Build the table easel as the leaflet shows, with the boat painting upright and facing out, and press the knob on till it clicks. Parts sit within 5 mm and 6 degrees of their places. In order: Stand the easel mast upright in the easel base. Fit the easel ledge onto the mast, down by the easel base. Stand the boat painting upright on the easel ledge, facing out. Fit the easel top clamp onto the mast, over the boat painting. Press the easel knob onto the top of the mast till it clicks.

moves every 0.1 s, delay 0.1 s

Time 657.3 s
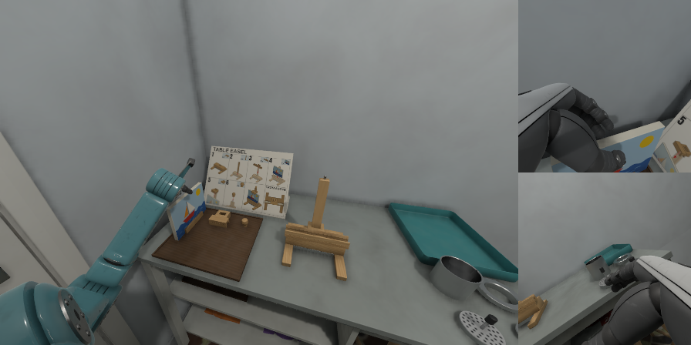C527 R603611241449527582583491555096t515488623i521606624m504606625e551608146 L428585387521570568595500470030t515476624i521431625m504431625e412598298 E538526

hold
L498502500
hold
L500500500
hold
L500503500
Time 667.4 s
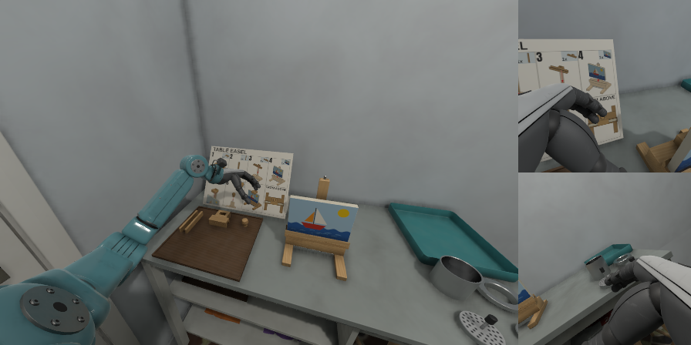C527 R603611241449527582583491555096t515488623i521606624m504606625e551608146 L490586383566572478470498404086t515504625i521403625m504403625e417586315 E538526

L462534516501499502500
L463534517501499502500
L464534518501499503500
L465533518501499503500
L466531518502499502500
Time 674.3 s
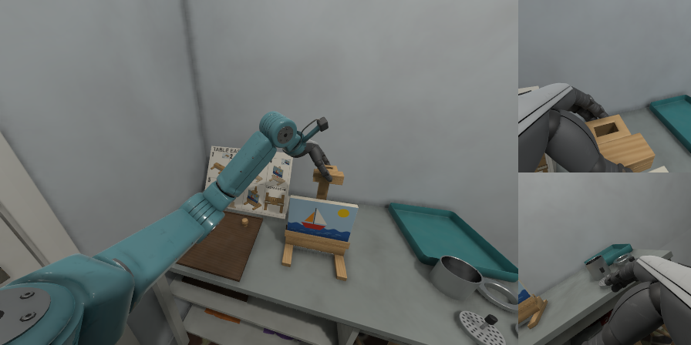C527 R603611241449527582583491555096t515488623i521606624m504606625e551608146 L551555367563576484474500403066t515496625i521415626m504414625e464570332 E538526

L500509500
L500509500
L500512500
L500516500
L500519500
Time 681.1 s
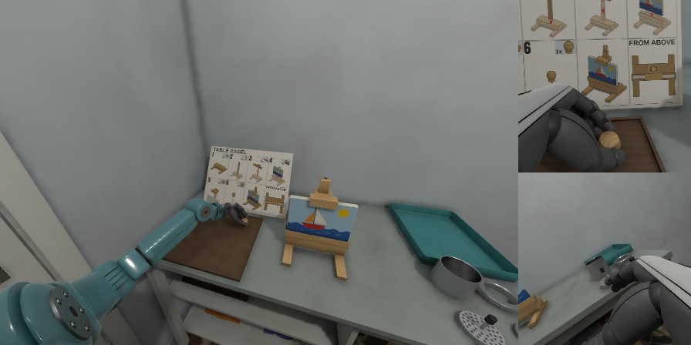C527 R603611241449527582583491555096t515488623i521606624m504606625e551608146 L485624392564577500499500400023t515473625i521436625m504434626e416596305 E538526

Li499507498
hold
Lm500506498
L500498500
L500494500
L503485499
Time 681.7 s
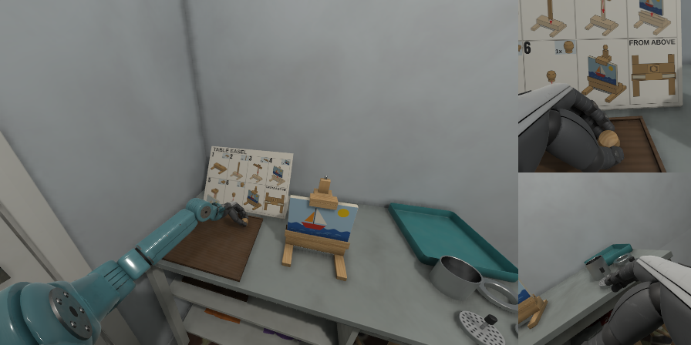C527 R603611241449527582583491555096t515488623i521606624m504606625e551608146 L485623391564577500499500400021t515471624i521436625m504434626e416596305 E538526

L508476498500500499500
L515468496
L523463493501500499500
L529460490501500498500
L531458489t501485496i500509498
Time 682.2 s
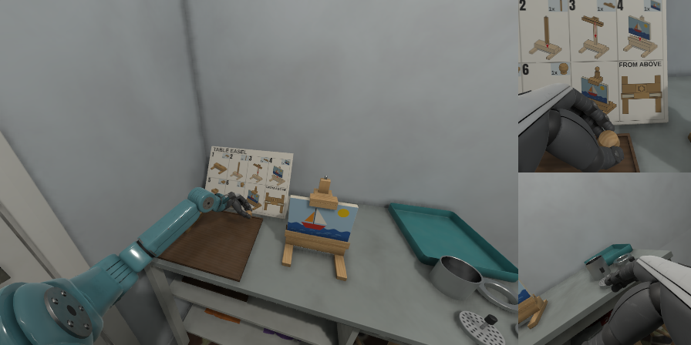C527 R603611241449527582583491555096t515488623i521606624m504606625e551608146 L493609389565576501500501400021t515471624i521436625m504434626e419594309 E538526

L531457489500500498500t501483495i500510497m500507497
L531457489t501482494i500511496m500508497
L531458489
L531457489i499510497
L531458488
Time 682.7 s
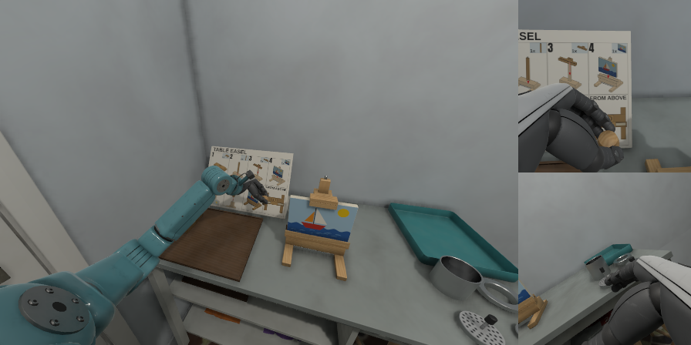C527 R603611241449527582583491555096t515488623i521606624m504606625e551608146 L509586383567575501500501400020t515471624i522437625m503434625e430589319 E538526

L532459488
L535460488
L536462488
L538464487
L540466487499500501500
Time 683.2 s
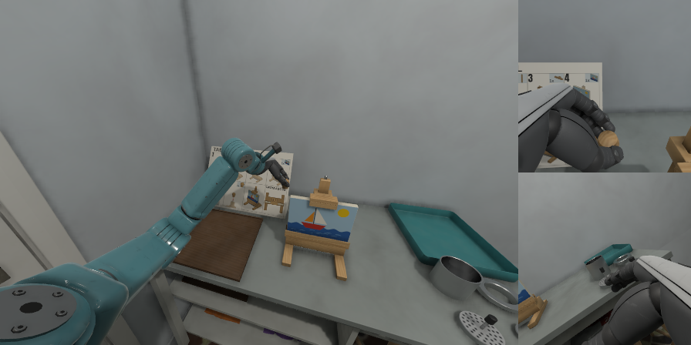C527 R603611241449527582583491555096t515488623i521606624m504606625e551608146 L527566377567575501500501400020t515470624i521437625m503434625e449580328 E538526

L542468487499500502500
L543470488
L540476489500501501500
L534484491500501501500
L523492494500500501500
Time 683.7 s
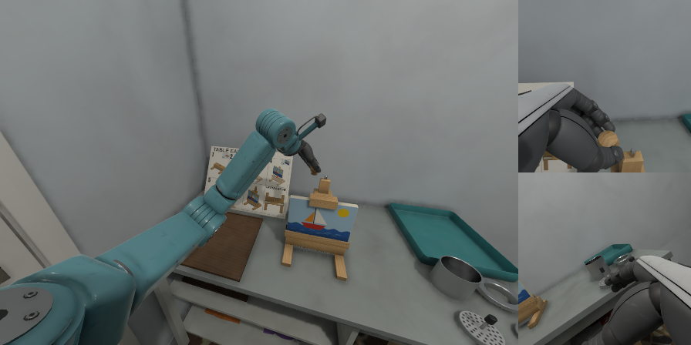C527 R603611241449527582583491555096t515488623i521606624m504606625e551608146 L548551371565576499499500400020t515470624i521437625m503434625e471568331 E538526

L512499497t500488497i500506498m501506498
L504502499
L501502500
Li499506498
hold
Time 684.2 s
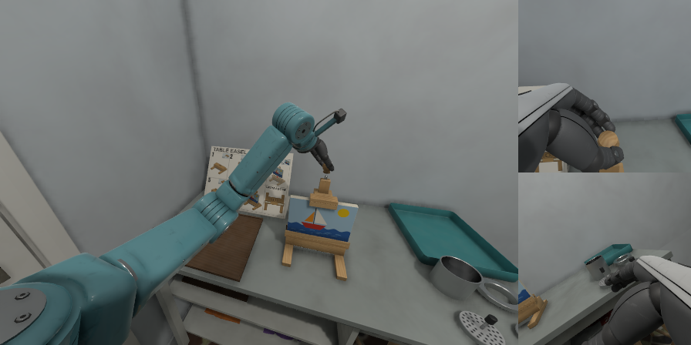C527 R603611241449527582583491555096t515488623i521606624m504606625e551608146 L553550370564577500499500400021t515471624i522437625m504434625e473567330 E538526

hold
L500501500499500501500
L501503501498500501500
L503505501498500502500
L503506501498500502500
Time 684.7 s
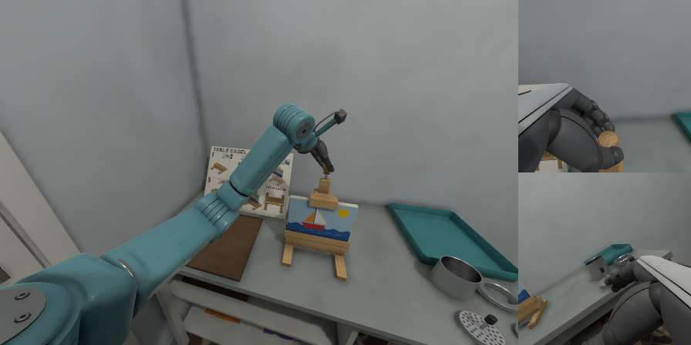C527 R603611241449527582583491555096t515488623i521606624m504606625e551608146 L553551370563578498499498400021t515471624i521437625m504434625e474567330 E538526

L501507501
L500508501
L499509500
L500509500
L500510500
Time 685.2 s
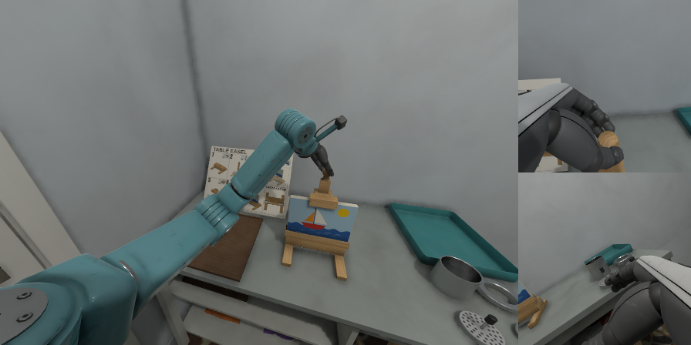C527 R603611241449527582583491555096t515488623i521606624m504606625e551608146 L553556370562578497499497400021t515471624i521437625m504434625e473569330 E538526

L500510500
L500512500t500484496i499508498m500507498
L501513501t500482494i499510497
Lt499481494i499511497m500508497
Lt499485495
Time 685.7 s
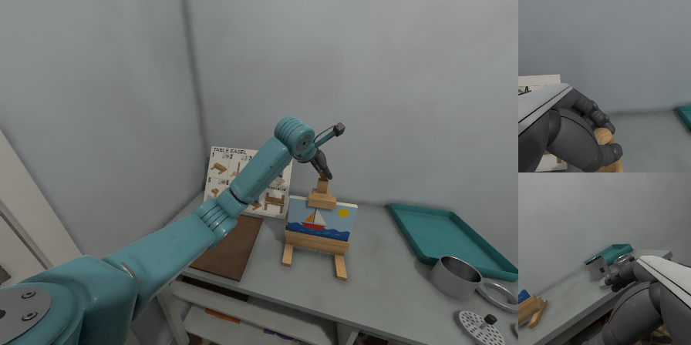C527 R603611241449527582583491555096t515488623i521606624m504606625e550608146 L553559370562578497499497400006t516462622i520445623m504437625e472571329 E538526

Lt499492498i500504499m501508497
hold
Li500504499m501509497
Lt500495499i500502500m500504499
Lt500499500i500499500m499499500
Lt500501500i500498500m499498500
Lt500501499i500497500m500498500
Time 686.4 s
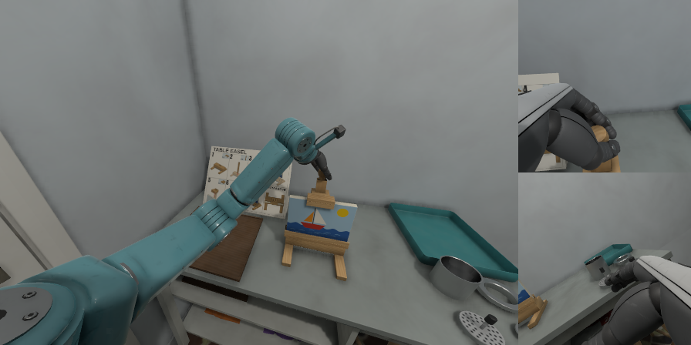C527 R603611241449527582583491555096t515488623i521606624m504606625e551608146 L554559370562578497499497400007t516463623i521446623m504436625e473571329 E538526

Lt500502499i500497500m500498499
Lt500502499i500497500m500497499
Lt500511501i500488501m500491500
Lt499518502i500485502m500491501
Lt499515502i500486502m500493501
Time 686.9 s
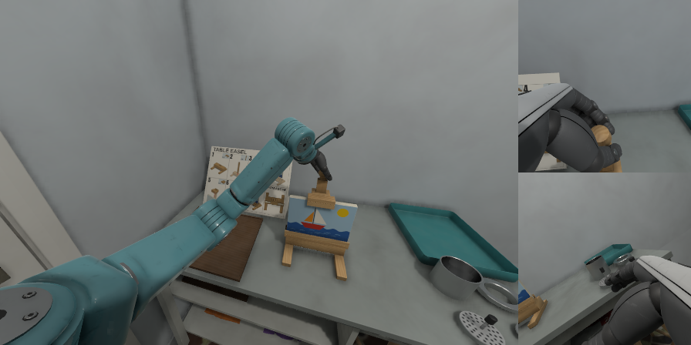C527 R603611241449527582583491555096t515488623i521606624m504606625e551608146 L553559370562578497500497400028t516474623i521434624m504428625e472571329 E538526

Lt500508501
Li500496501
hold
L499499500
L498498500
L496496500501500499500
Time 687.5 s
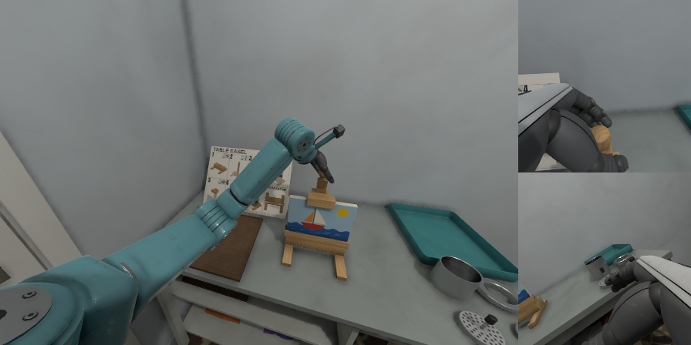C527 R603611241449527582583491555096t515488623i521606624m504606625e551608146 L553559370562578497499497400042t515482624i521425626m504425625e472571329 E538526

L494494501502500498500
L494493501502500498500e491499503
L495494501502500499500
L496496501501500499500
hold
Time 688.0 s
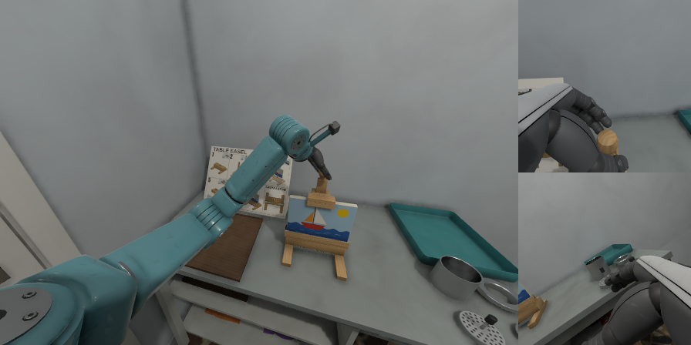C527 R603611241449527582583491555096t515488623i521606624m504606625e551608146 L551556371564577500499500400042t515482624i521425626m504425625e469571330 E538526

hold
hold
Lt500495500i500505500m500505500
hold
Lt500495500i500506500m500505500
Lt500496500i500506500m500505500
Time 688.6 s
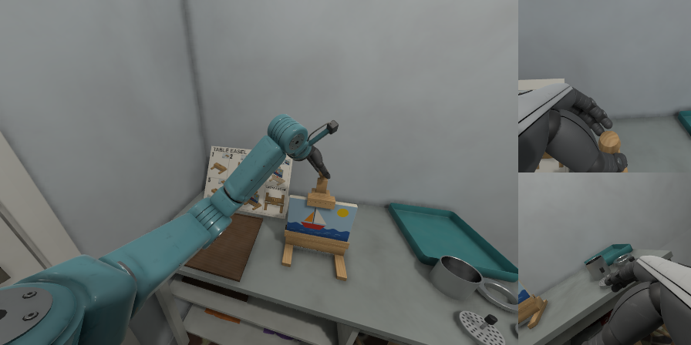C527 R603611241449527582583491555096t515488623i521606624m504606625e551608146 L550556371564577499499500400034t516478624i521429626m504429625e469571330 E538526

Lt500496500i500506500m500505500
Li500506500m500505500
Lt499496500i500506500m500505500
Lt499501500i500501500m500502500
Lt500493498i500504498m500501499
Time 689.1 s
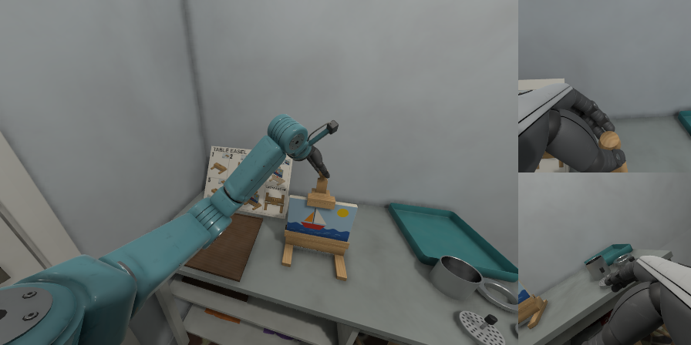C527 R603611241449527582583491555096t515488623i521606624m504606625e551608146 L550556371564577499499500400024t515475625i521437626m504436625e469571330 E538526

Lt501486496i500508497m500503498
Lt502481495i500512496m500505498
L500500500
Lm501506498
hold
Lt501483495
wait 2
L500498500
L500497500
L500495500
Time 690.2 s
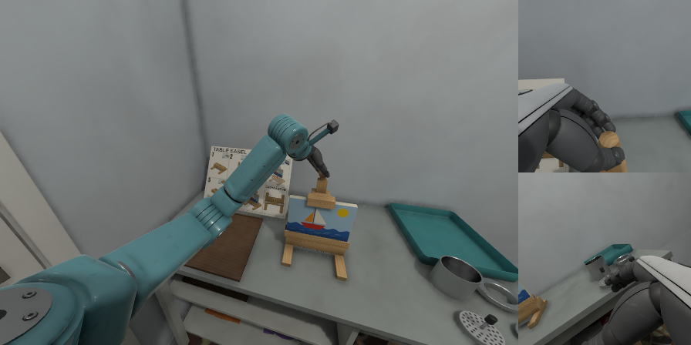C527 R603611241449527582583491555096t515488623i521606624m504606625e551608146 L550556371564577499499499400020t516472624i522438625m504436625e469571330 E538526

L500494500
hold
hold
Lm500508497
hold
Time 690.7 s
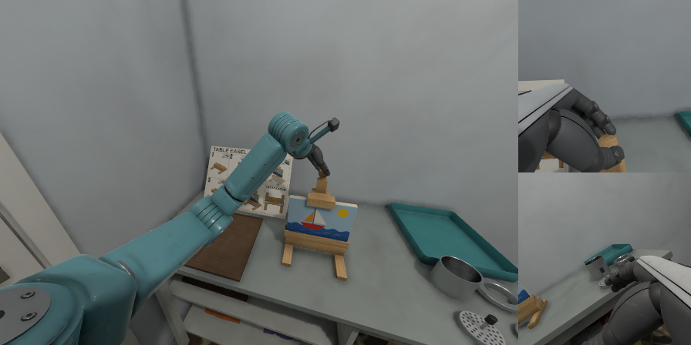C527 R603611241449527582583491555096t515488623i521606624m504606625e551608146 L551554371564576499499500400017t517470623i521442624m504435625e470570330 E538526

Li499506498m500510496
Lt499489497i499504499m500507498
Lt498492498i500502500m501505499
Lt498502501i500493502m501499500
L499504500500500501500t497512502i501483503m500492500
Lt497516502i500480502m500490500
